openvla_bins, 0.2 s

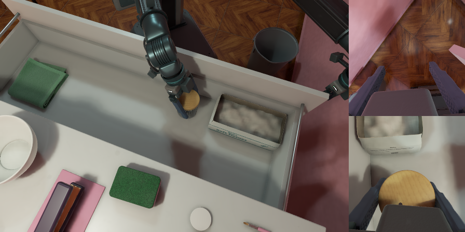R 56 -35 715, 37 54 76, -51 80 -31, 73. L 510 -51 745, 0 36 93, -91 38 -15, 80. Camera 707, 0 -37 -93

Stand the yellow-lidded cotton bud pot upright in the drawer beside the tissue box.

128 128 128 128 128 128 255 128 128 128 128 128 128 255
